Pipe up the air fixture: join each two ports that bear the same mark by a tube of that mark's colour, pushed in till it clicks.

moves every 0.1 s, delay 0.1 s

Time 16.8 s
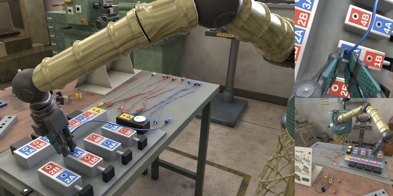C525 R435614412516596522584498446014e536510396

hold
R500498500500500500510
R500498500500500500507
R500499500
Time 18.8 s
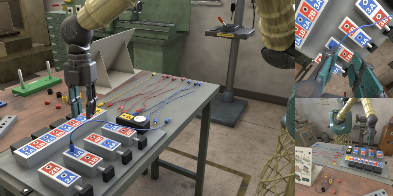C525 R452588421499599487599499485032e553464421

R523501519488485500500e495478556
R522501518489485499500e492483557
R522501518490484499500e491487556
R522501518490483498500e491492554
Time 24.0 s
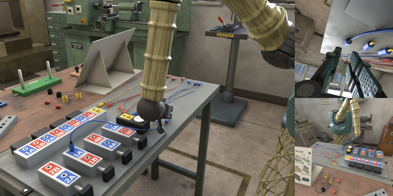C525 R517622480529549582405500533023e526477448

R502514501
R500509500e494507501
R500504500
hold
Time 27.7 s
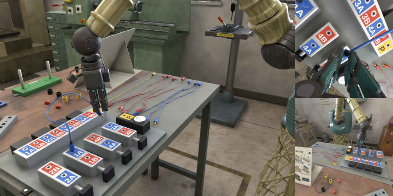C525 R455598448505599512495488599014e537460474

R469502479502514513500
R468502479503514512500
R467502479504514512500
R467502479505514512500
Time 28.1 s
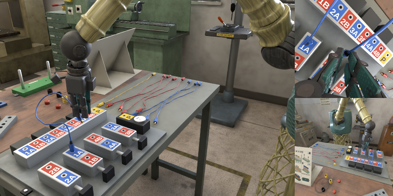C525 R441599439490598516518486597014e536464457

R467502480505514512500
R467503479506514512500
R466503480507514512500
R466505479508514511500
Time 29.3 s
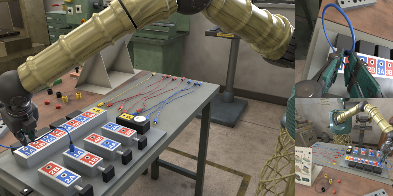C525 R403608417472586543561482577014e525504413

hold
hold
hold
hold
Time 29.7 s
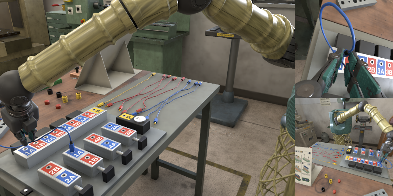C525 R403608417472586543561482577014e525504413

hold
R501501498500500501500
R501504497500500502500
R502505497501500502500
R502504497
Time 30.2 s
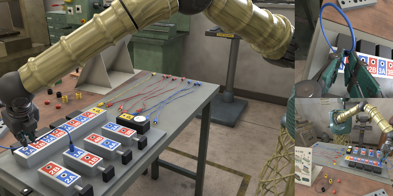C525 R403608417471585543561482577014e525505412

R501504498500500501500
R500505500
R500505500
R500504500
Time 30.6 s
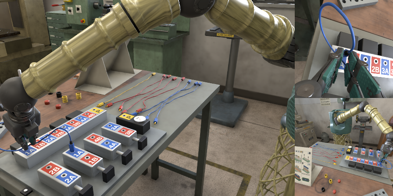C525 R403611416469585543562483577014e526506411

R501504500
R501504500
hold
hold
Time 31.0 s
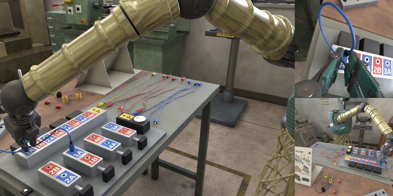C525 R403612416469585543562483577014e526507410

R499503499500508499500
R498503498500516499500
R497503497500520500500
R497503498500520500500
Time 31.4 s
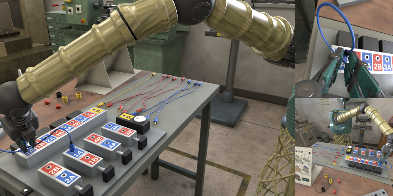C525 R403612415475585547570482569014e524512409

R497502499499519500500
R497502499499518500500
R498502500499512500500
hold
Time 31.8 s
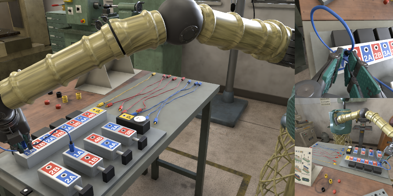C525 R401613414489584552587483546014e518524411

hold
R501502500500500500500
hold
R501505500
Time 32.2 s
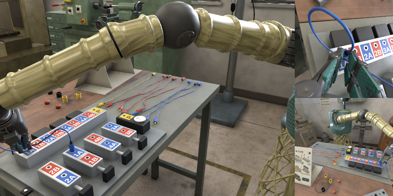C525 R401613414491585552589483543014e517526412

R500509501
R500512501
R500515501
R501516501
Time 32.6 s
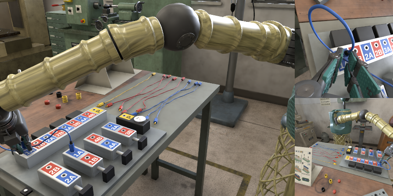C525 R401614414490584553589483543014e517527412

R501518501
R500518501
hold
hold
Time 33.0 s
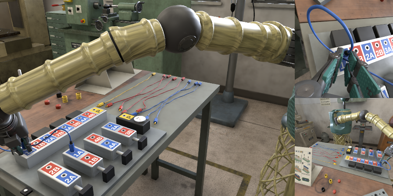C525 R401614414489583554589484543014e517528411

R501517503
R501516502
R501512502
R501507502
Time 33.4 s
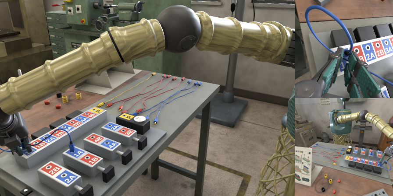C525 R401615414489583554589484543014e517528411

R501502502
R501499502498500498510
R502498502499500498506
R501498501500501499500
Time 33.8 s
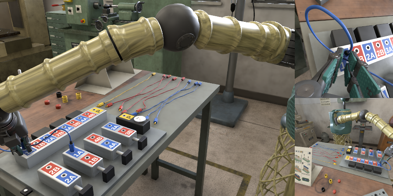C525 R401615414490585552589484543018e517526411

hold
R501499499499500500500
R501499500494498500500
R501498501489497501500
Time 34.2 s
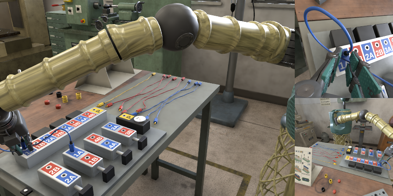C525 R401614414491585552589483543021e517526412

R502497501487497502500
R502497500487497501500
R502498500486496501500
R501499501487497501500
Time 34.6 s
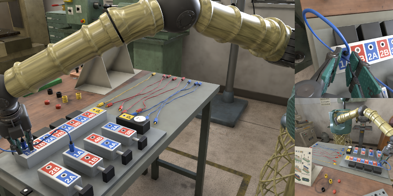C525 R402613415488593536587493549021e518515417

R501498500492498501500
hold
hold
hold
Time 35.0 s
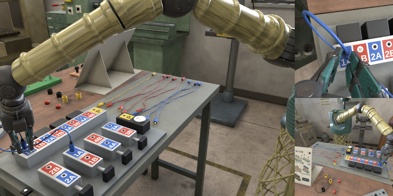C525 R402613415485596524585500553021e518508423

R501499501500500500480
hold
hold
hold
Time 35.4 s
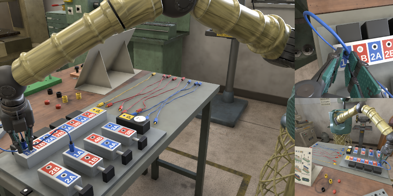C525 R402613415485596524585500553015e518507423

hold
hold
R500501500
R500505500
R500508500
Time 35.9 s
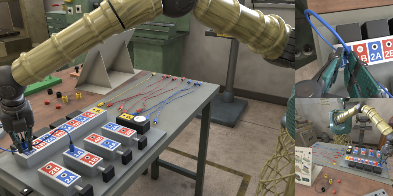C525 R402613415485596524585500553014e517508423

R500511500
R500514500
R500518500
R500519500
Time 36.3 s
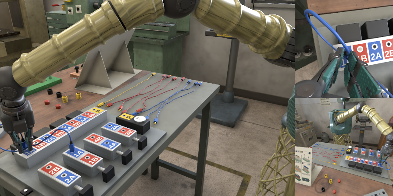C525 R402613415484596525585500553014e518508422

hold
hold
hold
hold
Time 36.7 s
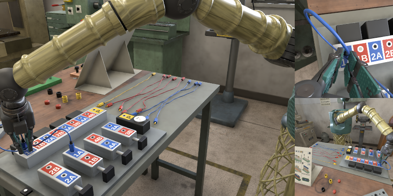C525 R402614415484595526585501553014e518509421

R500513501
R499507501
R500502501
R500498501
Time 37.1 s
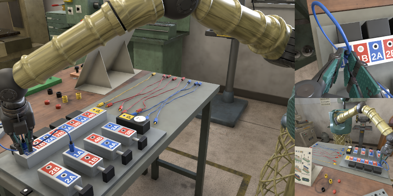C525 R402614415484596525585500553013e518509422

R500497500
R500496500
hold
hold
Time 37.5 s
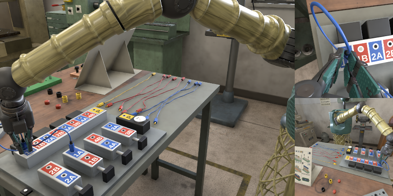C525 R402614415486596523585500553013e517508423

R500496500500500501510
R500496500500500501509
hold
hold
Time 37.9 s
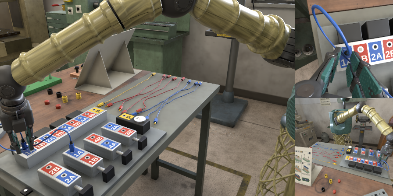C525 R402613415485596523585500553022e517507424

R502495498
R504483495
R506468492
R508457490
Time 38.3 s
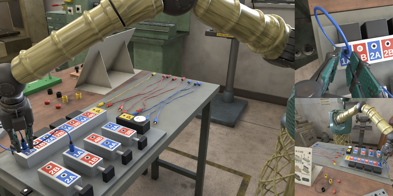C525 R402610414485596523585500553022e519505423

R507452489499501499500
R506450490498501498500
R506456497495502496500
R508465506491503494500
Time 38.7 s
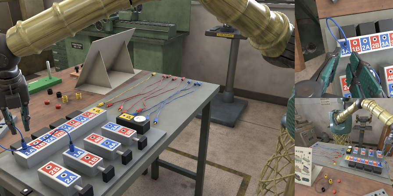C525 R405590410486597522585500552022e524495424

R511475518488504493500
R514485528486505492500
R515493533484506491510
R515497535484506492500
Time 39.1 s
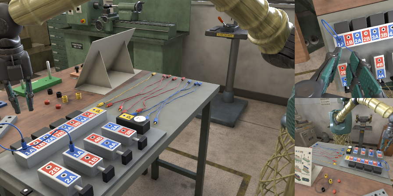C525 R410578417497600506588500547022e524485438

R515500537484506492500e495484561
R515502539483506492500e495488564
R515504540483507493500e497492562
R515505539484507494500e499495561
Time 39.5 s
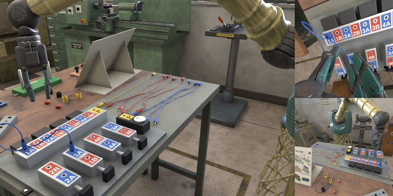C525 R416578433507598481592500538032e522477463

R515505538485507494500e501498562
R516505539484508495500e503500563
R516506541484509495500e506502564
R516506542485509496500
